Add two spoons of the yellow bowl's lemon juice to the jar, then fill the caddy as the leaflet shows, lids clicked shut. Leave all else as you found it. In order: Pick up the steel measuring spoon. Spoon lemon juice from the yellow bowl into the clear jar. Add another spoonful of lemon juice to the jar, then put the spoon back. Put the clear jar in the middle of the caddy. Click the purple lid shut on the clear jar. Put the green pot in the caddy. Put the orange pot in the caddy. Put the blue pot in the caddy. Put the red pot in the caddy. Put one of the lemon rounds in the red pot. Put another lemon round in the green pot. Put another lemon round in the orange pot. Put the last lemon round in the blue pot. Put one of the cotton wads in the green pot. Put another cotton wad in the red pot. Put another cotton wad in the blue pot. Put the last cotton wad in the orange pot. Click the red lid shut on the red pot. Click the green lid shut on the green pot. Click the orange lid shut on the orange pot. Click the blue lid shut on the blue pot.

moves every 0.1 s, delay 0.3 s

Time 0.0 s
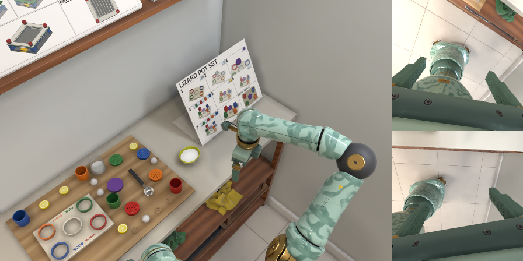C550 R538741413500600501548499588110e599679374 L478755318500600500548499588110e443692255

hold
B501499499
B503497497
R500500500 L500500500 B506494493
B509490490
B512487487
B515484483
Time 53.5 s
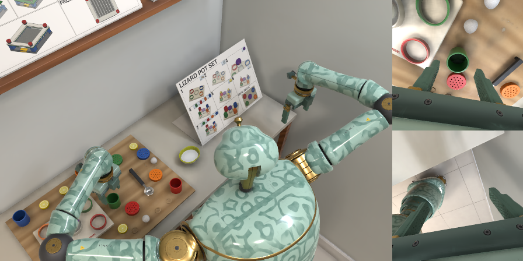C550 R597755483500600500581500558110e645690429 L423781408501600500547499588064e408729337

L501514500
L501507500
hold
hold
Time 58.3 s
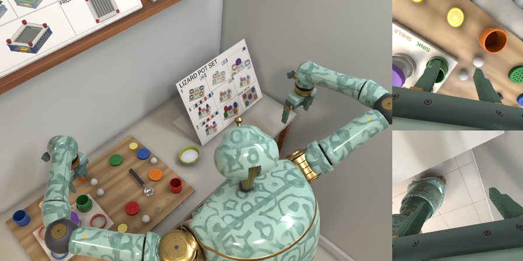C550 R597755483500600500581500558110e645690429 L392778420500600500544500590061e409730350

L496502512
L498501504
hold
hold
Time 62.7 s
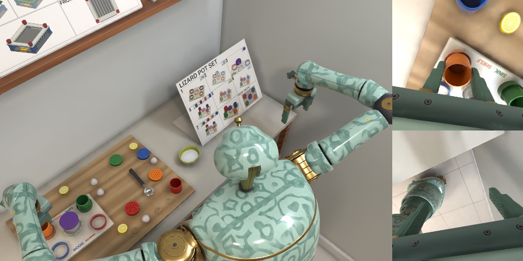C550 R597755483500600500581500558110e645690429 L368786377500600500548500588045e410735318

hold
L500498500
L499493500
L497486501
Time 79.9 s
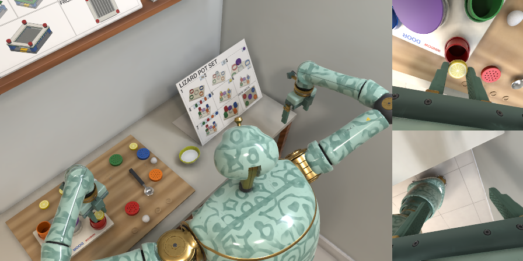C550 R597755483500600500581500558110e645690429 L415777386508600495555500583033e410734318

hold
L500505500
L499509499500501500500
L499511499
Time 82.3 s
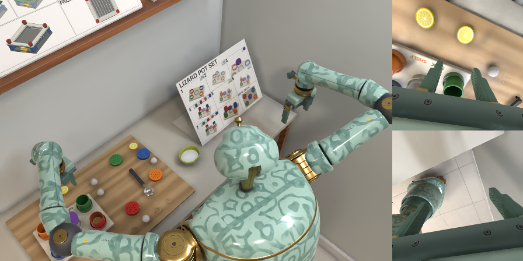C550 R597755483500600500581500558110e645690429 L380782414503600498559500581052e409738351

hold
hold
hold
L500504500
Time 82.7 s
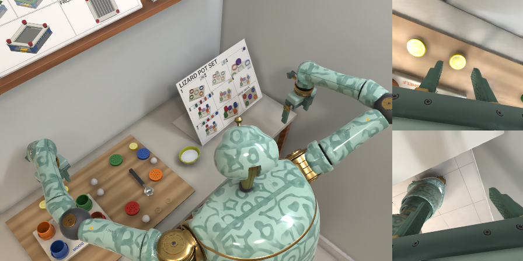C550 R597755483500600500581500558110e645690429 L372788421501600500559500581052e412741361

L500508500
L501514500
L501518500
L500515499
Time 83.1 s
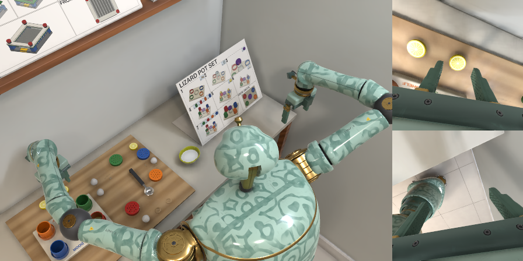C550 R597755483500600500581500558110e645690429 L372789421500600500559500581052e412741361

L500510500
hold
hold
hold
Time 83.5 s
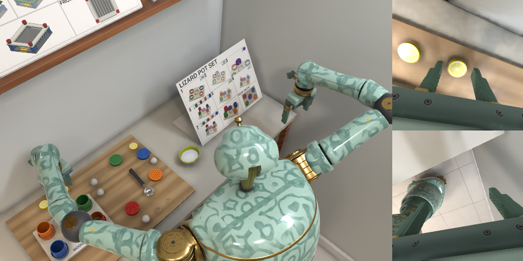C550 R597755483500600500581500558110e645690429 L372795421500600500559500581052e412744361

L500499499500500500479
hold
hold
hold
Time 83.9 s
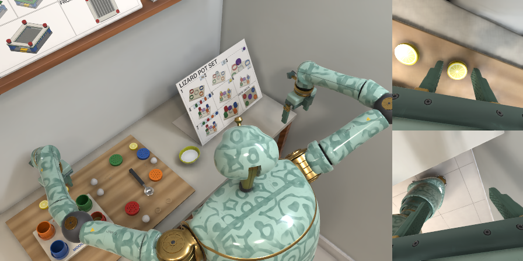C550 R597755483500600500581500558110e645690429 L372797421500600500559500581052e412745361

L501495500
L501487500
L504477496
L512466491
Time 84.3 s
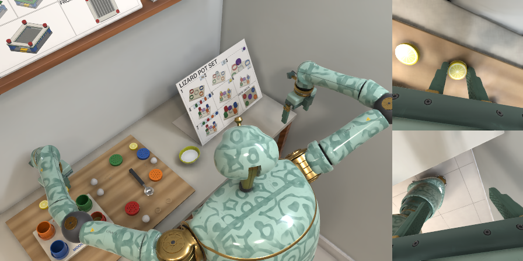C550 R597755483500600500581500558110e645690429 L372797421500600500559500581033e412745361

L522464483
L532472476500500500500
L538481471
L540486470
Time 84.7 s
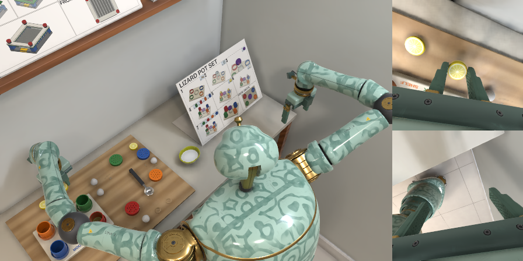C550 R597755483500600500581500558110e645690429 L374787420500600500559500581033e411741357

L535491474
L524498482
L514503490
hold
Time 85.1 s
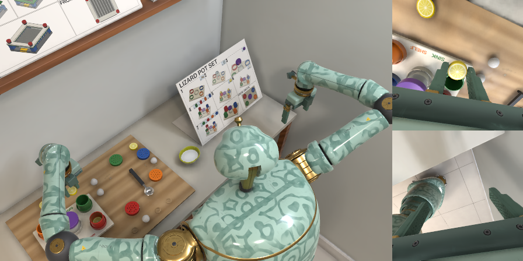C550 R597755483500600500581500558110e645690430 L389778409498600501559500581033e408737340

hold
hold
L501504500
L501508500
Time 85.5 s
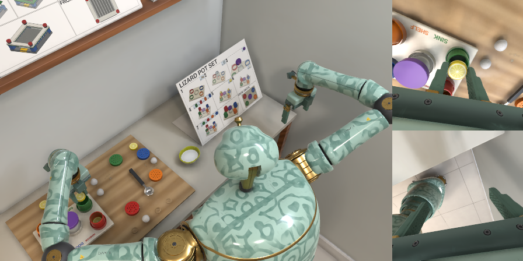C550 R597755483500600500581500558110e645690430 L396778404499600500559500581033e408736333

L501511500
L500510500500501500513
L500506499
hold
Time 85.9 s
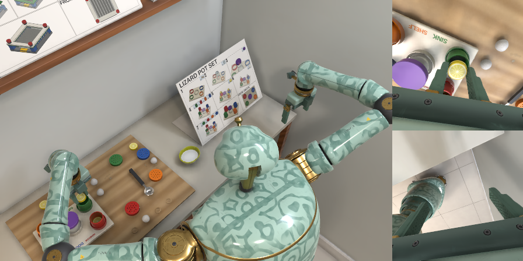C550 R597755483500600500581500558110e645690429 L396779404500600500559500581033e408737334

hold
L500498500
L498491500
L492485500500499500500
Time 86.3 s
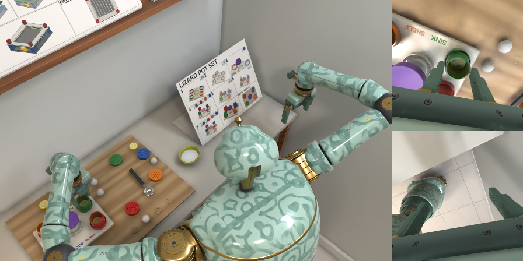C550 R597755483500600500581500558110e645690429 L396782404500600500560500580046e408739333

L475490501501497501503
L458500503502495503504
L449510503502494503500
L448515503502494503503
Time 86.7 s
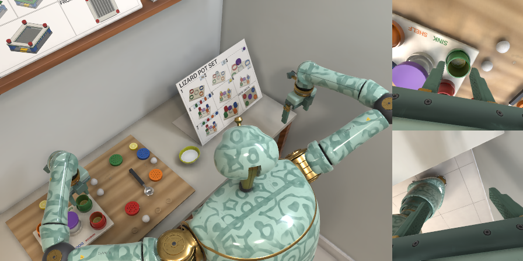C550 R597755483500600500581500558110e645690429 L395779404500600500559500580046e408737334

L448516503502494504500
L450515503502495504500
L461513502502496503500
L475509501501497503500
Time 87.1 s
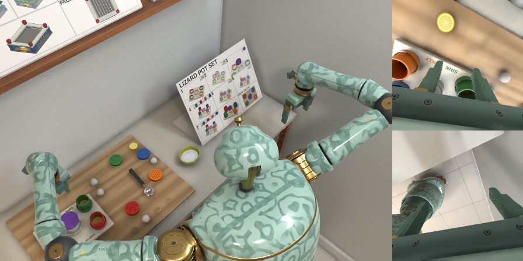C550 R597755483500600500581500558110e645690429 L375782405497600502553500585053e408739340

L487504500
hold
hold
hold
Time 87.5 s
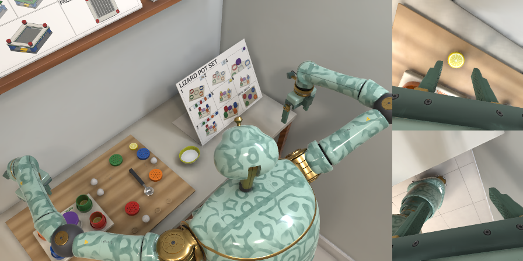C550 R597755483500600500581500558110e645690429 L358788406494600504547500588053e409741350

L500503500
L500507500
L501514499
L501518499
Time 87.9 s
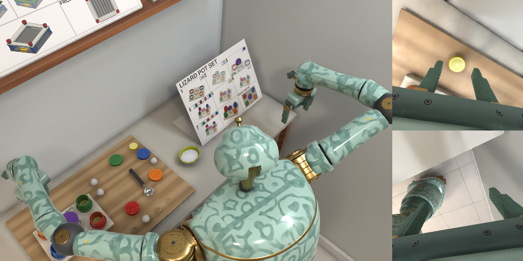C550 R597755483500600500581500558110e645690429 L357788406493600504547500588053e409741350

L501515499
L501510500
L500505500
hold
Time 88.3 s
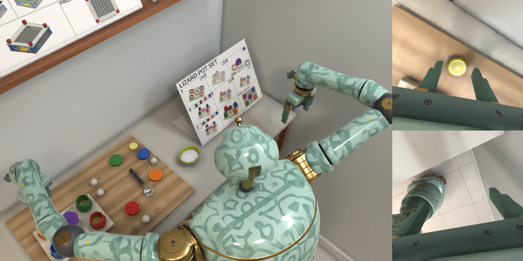C550 R597755483500600500581500558110e645690429 L357794406492600504547500588053e409744349

hold
L501499500501500500478
hold
L500499499500500500500
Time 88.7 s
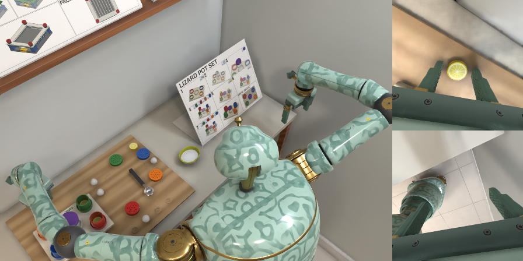C550 R597755483500600500581500558110e645690429 L357796406492600504547500588053e409745350

hold
L500498500
L501491500
L501482498
